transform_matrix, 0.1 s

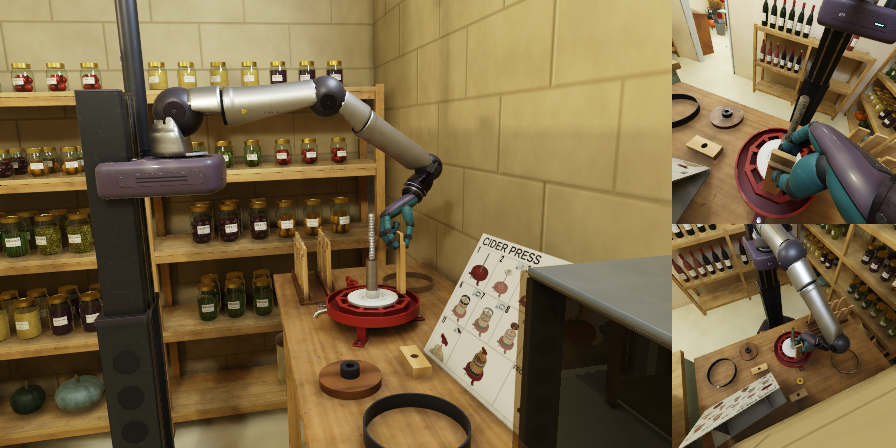R 585 -59 212, -1 -40 -91, -100 1 0, 12, tips 15 32 124, 24 59 125, 6 58 125, -10 40 63, -22 40 57. Base. Camera 199 -1204 515, 19 96 -20, 98 -20 -3
matrix: -0.007 -1.000 -0.007 0.585 -0.915 0.009 -0.404 -0.059 0.404 0.003 -0.915 0.212; gripper: 0.012; thumb: 0.015 0.032 0.124; index: 0.024 0.059 0.125; middle: 0.006 0.058 0.125; ring: -0.010 0.040 0.063; little: -0.022 0.040 0.057
base: 0.000 0.000 0.000

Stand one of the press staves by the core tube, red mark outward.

matrix: 0.001 -1.000 -0.006 0.585 -0.911 0.002 -0.412 -0.058 0.412 0.006 -0.911 0.209; gripper: 0.008; thumb: 0.015 0.034 0.123; index: 0.024 0.058 0.125; little: -0.021 0.039 0.057
